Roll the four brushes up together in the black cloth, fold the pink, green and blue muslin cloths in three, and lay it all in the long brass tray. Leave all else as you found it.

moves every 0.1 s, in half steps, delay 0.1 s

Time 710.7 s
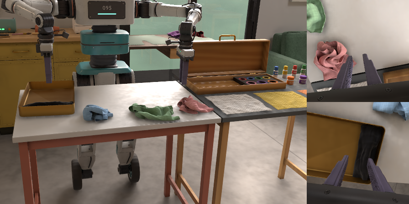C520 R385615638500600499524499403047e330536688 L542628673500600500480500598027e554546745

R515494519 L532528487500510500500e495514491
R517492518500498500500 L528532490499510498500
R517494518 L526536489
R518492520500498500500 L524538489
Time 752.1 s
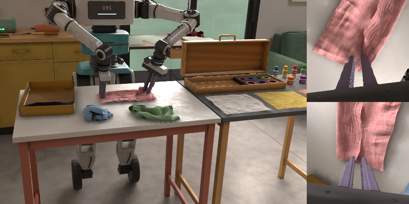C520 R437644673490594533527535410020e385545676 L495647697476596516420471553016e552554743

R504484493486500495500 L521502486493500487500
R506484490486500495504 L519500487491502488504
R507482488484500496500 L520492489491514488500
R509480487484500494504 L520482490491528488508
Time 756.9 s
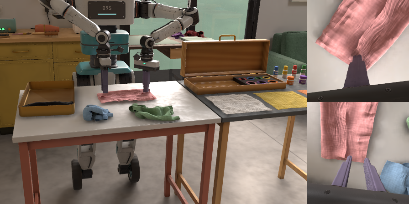C520 R442637665500600500529500404032e379529677 L493648700500600500412500547000e550551740

L518506491
L522506488
L524504488
L522500488500502500510
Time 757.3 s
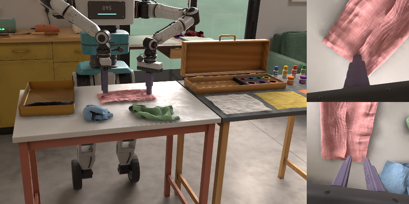C520 R442637665500600500529500404032e379529677 L498649698500600500412500547000e551551741

L516492490500510500507
L512482491500518500510
L509478494499522498500e502480501
L507476494499524498511
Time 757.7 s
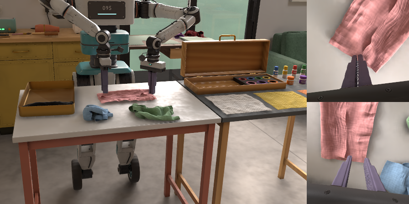C520 R442637665500600500529500404032e379529677 L501645696500600500419500559004e552549742

L504480491500526500500
L503486487500530500507
L502490483500532500500
L499490480500532500504
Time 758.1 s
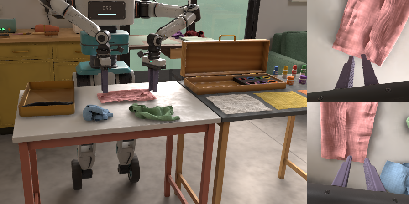C520 R442637665500600500529500404032e379529677 L502643693500600500433500574019e552547742

L496492478500530500500
L496494476500530500505
L493494475500532500500
L491496473500532500504
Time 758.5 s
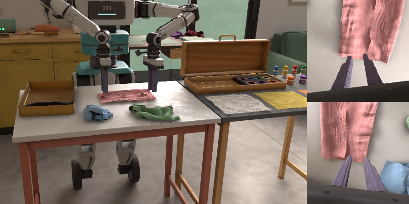C520 R442637665500600500529500404032e379529677 L501641688500600500453500588028e549547738

L490496470500532500500e481496476
L488498470500530500500e479496475
L491500482500518500500
hold
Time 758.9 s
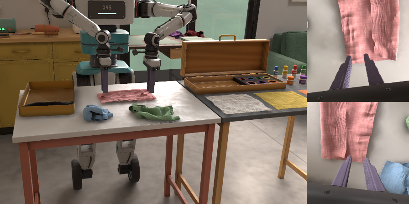C520 R442637665500600500529500404032e380529677 L498641682500600501471499596032e546546734

L501498498
hold
R500502500 L502502499
R499516498 L503510497
R499530496 L506518492
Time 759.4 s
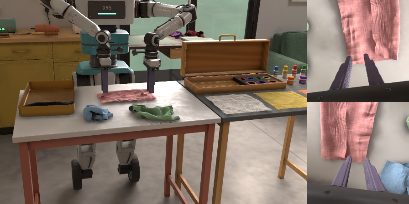C520 R442637665500600500529500404032e380530677 L499641682500600500471500596032e546547734

R499536496e500534494 L506522490
R499534496e496540493 L506520492
R499528496e497532495 L505520495
R499524498 L503518497
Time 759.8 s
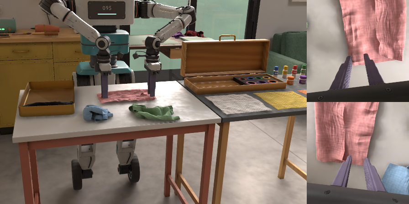C520 R442645664500600500529500404032e380537676 L500645680500600500471500596032e545550733

R500522500 L502518499
R500520500 L499518498
R500516500 L499516498
R500512500 L500514500
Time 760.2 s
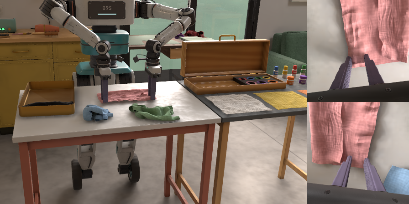C520 R442649664500600500529500404032e380540676 L500649680500600500471500596032e544552732

hold
hold
hold
hold
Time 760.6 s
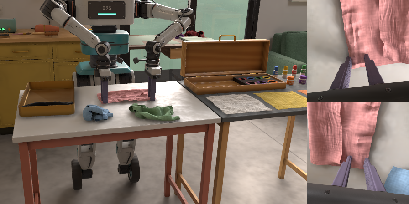C520 R442650664500600500529500404032e381540676 L500650680500600500471500596032e544552732

hold
R501504502500500500496 L499506502500500500496
R499504504500500500490 L499506504500500500490
R499504504500500500490 L500506506
R499504504500500500490 L498506507500500500490
R498504507500500500490 L500506506500500500495
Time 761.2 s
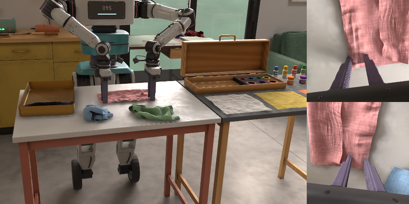C520 R442650665500600499529499404022e381540676 L500650680500600499471501596022e544552733

R497504505502500499490 L500506506502500499490
R497504505 L500506506
R497504505501500502497 L498506507501500502497
R497504505 L498506509501500502500
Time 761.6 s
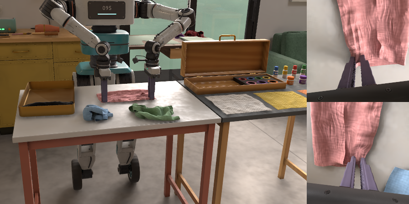C520 R442650666501600500529500404008e380540676 L500650681500600500471500596010e545552733

R497504505500500500497 L500506508502500499497
R498504507 L500506508
L500506506500500500495
R497504505 L500506508
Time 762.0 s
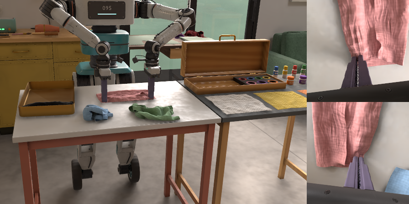C520 R441650667501600499529499404002e380539676 L499650682500600500471500596000e545552733

R495504505 L500506508
R497504505
hold
hold
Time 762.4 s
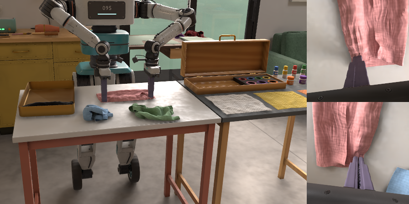C520 R441650667501600499529499404002e380539676 L499650682500600499471501596000e545552734

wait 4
L501498504
L501490504502500499521e499486498
L500486500
L498488499502500499540
